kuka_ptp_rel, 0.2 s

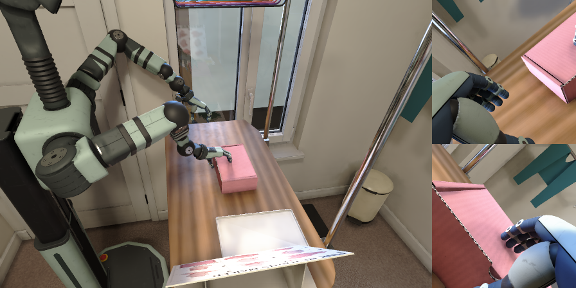R joints 104 -12 42 90 53 42 17, 568 18 930, 35 1 -94, 94 -2 35, 67, tips 13 0 104, 17 80 105, 3 78 106, -10 79 102. L joints 132 45 25 105 14 -4 -39, 548 227 1026, -5 -27 -96, -98 21 0, 57, tips 13 -4 105, 18 -74 105, 3 -74 105, -10 -75 102. Torso joints 808. Base. Camera 246 -748 1661, 29 74 -60, 93 -36 1

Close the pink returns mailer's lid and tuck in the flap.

R: PTP_REL {A1 -0.53, A2 -0.32, A3 -0.81, A4 -0.97, A5 -0.47, A6 1.20, A7 -0.19}
R: GRIP(66.5)
L: PTP_REL {A1 -0.05, A2 -0.06, A3 0.03, A4 -0.03, A5 0.00, A6 0.02, A7 0.04}
L: GRIP(57.6)
